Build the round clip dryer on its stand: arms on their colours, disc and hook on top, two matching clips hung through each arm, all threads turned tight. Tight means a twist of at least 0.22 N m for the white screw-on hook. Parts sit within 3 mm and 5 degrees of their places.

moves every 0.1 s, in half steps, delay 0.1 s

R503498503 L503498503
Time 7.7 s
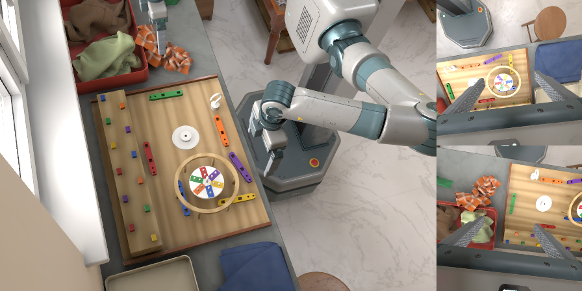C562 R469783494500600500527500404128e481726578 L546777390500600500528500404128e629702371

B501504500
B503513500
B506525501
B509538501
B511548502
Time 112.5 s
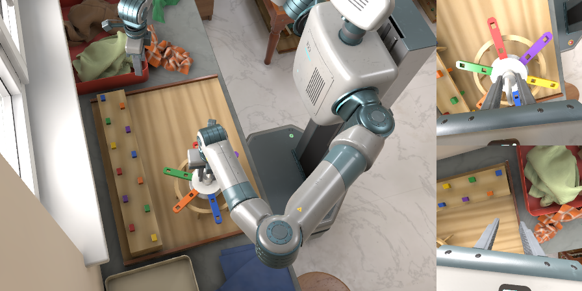C562 R454813486500600500508500600052e492728560 L512835394500600500599500513033e551751320

L503512500500584500500
L503512500500622500500e495502506
L503512500500636500500e495500506
L503512500500640500500e495500506
L503512500500640500500e497504500
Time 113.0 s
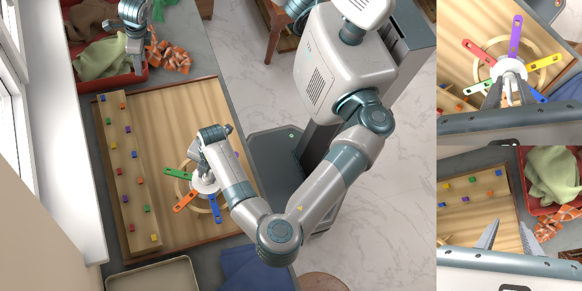C562 R454814486500600500508500600052e492728560 L512835394500600500577500437033e550750320

L503512500500642500500e497504500
L503512500500642500500e497504500
L503512500500642500500e496504504
L503512500501642501500e500504500
L503512500501642501500e500506500
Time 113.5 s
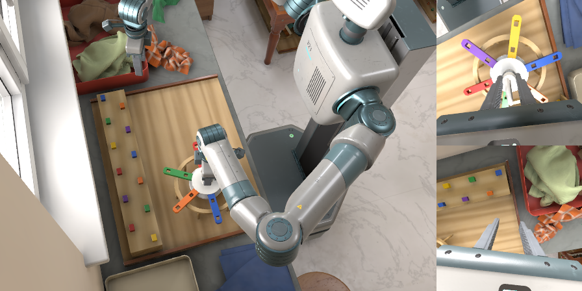C562 R454814486500600500508500600052e492728560 L512835394500600500482500402033e550749321

L503512500501640501500e499504501
L503512500500640500500e496504504
L503512500500640500500e496504504
L503512500500642500500e499506499
L503512500500642500500e497506500
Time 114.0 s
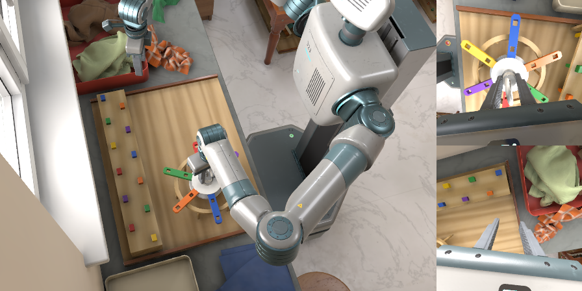C562 R454813486500600500508500600052e492728560 L512835394500600500402500478033e550748321

L503512500500642500500e499506499
L503512500500642500500e499506499
L503512500500640500500e497504503
L503512500500640500500e497502503
L503512500500642500500e497504503
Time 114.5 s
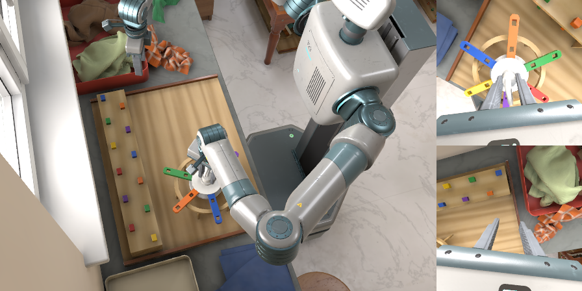C562 R454814486500600500508500600052e492728560 L512835394500600500426500567033e550747321

L503512500500642500500e499506499
L503512500500642500500e497508500
L503512500500640500500e499506499
L503512500500642500500e499506499
L501510501500642500500e499504499
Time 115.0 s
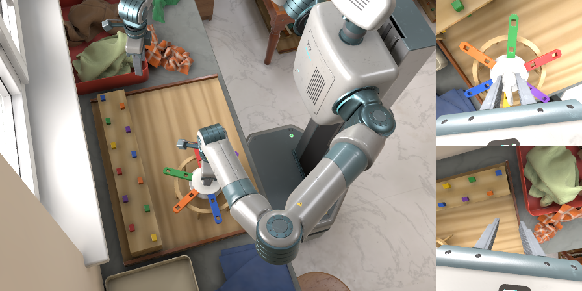C562 R454813486500600500508500600052e492728560 L512835394500600500523500597033e550747321

L501508501500642500500e499502499
L501504501500616500500e497502503
L503500500500570500500
L503498500500530500529
hold
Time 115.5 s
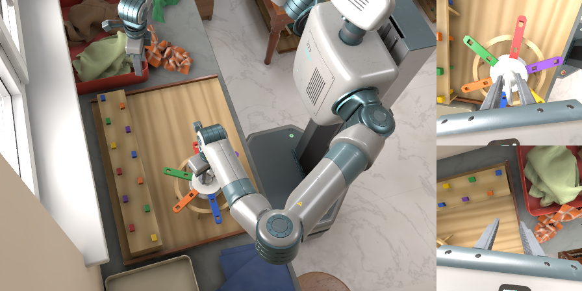C562 R453814486500600500508500600052e492728560 L512835394500600500582500557050e550746321

hold
hold
L501498501500474500500
L500500500500430500500
L500500500500392500500e499502499
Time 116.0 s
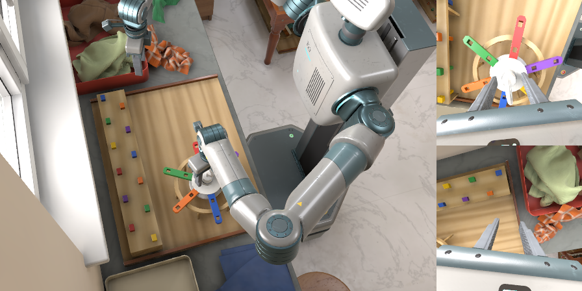C562 R454813486500600500508500600052e492728560 L512835394500600500573500569062e550746321

L501500499500372500500
L503498500500366500500
L504498501500364500500e499506501
L503498500500364500500
L503498500500364500500e500502500
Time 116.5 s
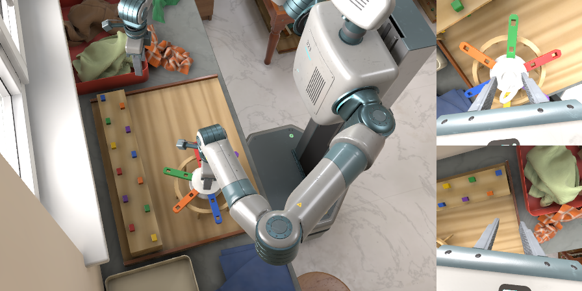C562 R454814486500600500508500600052e492728560 L512835394500600500481500598062e550747321

L500498500500364500500
L501498501500364500500e497500503
L503500500500362500500
L503500500500362500500
L501498499500364500500e499502501
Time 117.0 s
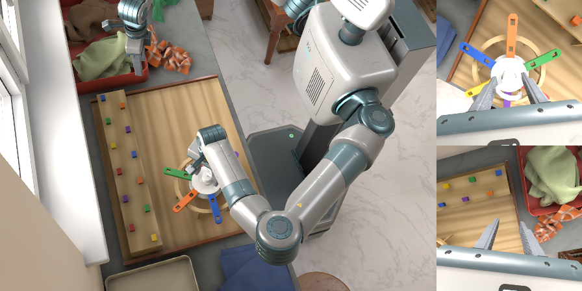C562 R454813486500600500508500600052e492728560 L512835394500600500406500533062e550747321

L501498499500364500500
L503498500500364500500
L501500501500364500500e496502504
L503500500500364500500
L503500500500364500500
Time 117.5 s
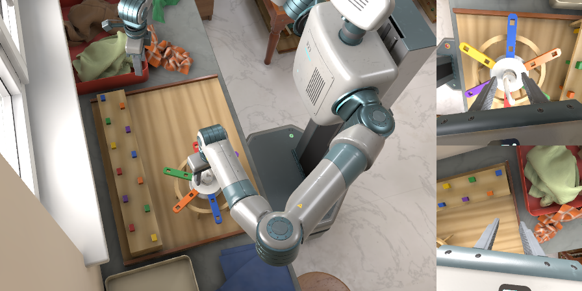C562 R454814486500600500508500600052e492728560 L512835394500600500423500436062e550747321

L503498500500364500500
L503498500501364499500e496504504
L503498500501364499500
L501498501501364499500
L503500500500364500500e497502503
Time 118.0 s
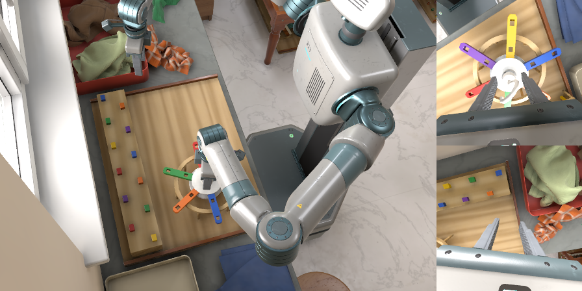C562 R454813486500600500508500600052e492728560 L512835394500600500516500401062e550748321

L501500499500364500500
L503498500500364500500
L503498500500364500500
L501498501500364500500e499504499
L501498501500376500500
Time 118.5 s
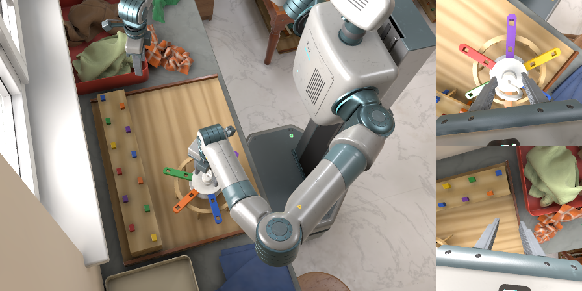C562 R454813486500600500508500600052e492728560 L512835394500600500593500464062e550749321

L501498501500418500500
hold
hold
hold
hold
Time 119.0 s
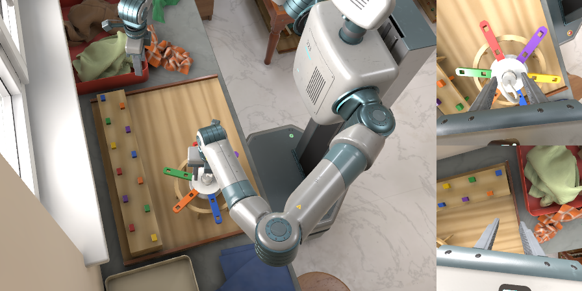C562 R454814486500600500508500600052e492727560 L512835394500600500600500499062e550749321

L501498499500500500460
L501498499500500500460
L501498499500500500460
L501498501501500501490
L501500501501500501490
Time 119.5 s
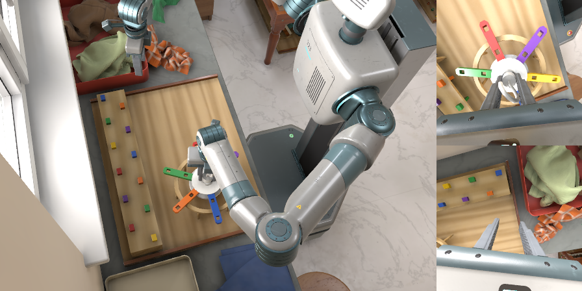C562 R454813486500600500508500600052e492727560 L512835394500600500600500499033e550749321

L501506501500500500490
L501512501500514500500
L503512500500554500500
L503512500501596501500e500504500
L503512500501622501500e500498500
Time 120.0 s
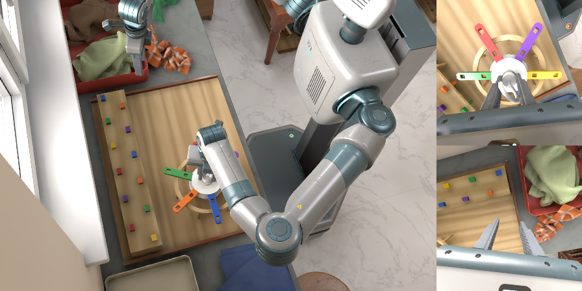C562 R454813486500600500508500600052e492727560 L512835394500600500593500464033e550749321

L503512500501632501500
L503512500500634500500
L503512500500634500500
L503512500500634500500
L503512500500636500500e497504503
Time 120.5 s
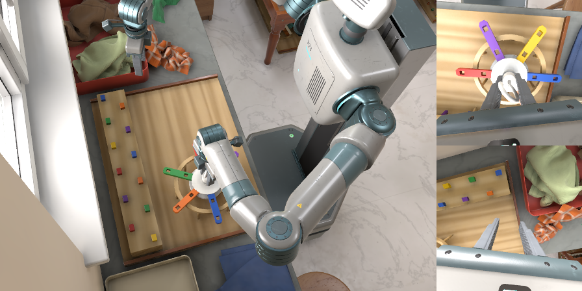C562 R454813486500600500508500600052e492727560 L512835394500600500530500404033e550748321

L503512500500636500500e497500503
L503512500500636500500e496500504
L503512500500634500500e499504499
L503512500500634500500e499506499
L501512501500634500500e499506499
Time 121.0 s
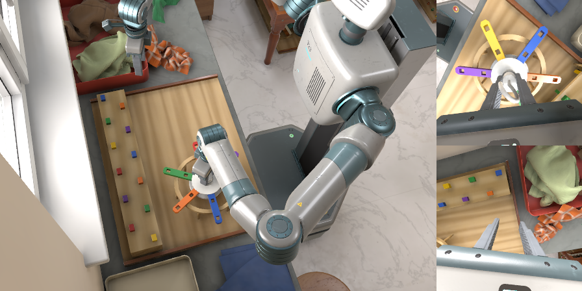C562 R454813486500600500508500600052e492727560 L512835394500600500434500425033e550747321

L501512501500636500500e499506499
L501512501500636500500e499504499
L501512501500636500500e499504499
L503512500500634500500e497502503
L503512500500620500500
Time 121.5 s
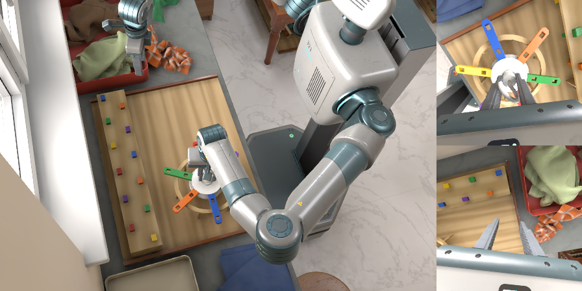C562 R454813486500600500508500600052e492728560 L512835394500600500401500516033e550746322

L503512500500580500500
L503512500500540500500
hold
hold
hold
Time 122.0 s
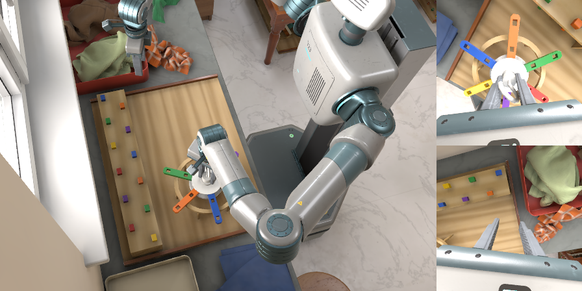C562 R454813486500600500508500600052e492728560 L512836394500600500413500549033e550746322

L503506500500524500500
L503500500500546500500
L503498500500562500500
L503498500500562500500
L501498501500544500500
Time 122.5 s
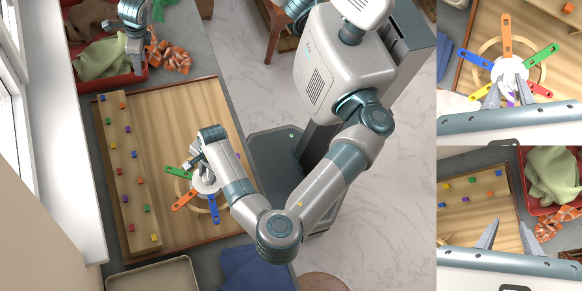C562 R454813486500600500508500600052e492728560 L513836394500600500431500573033e550746321

L501498501500524500500
hold
hold
hold
L501498501500502500519
hold
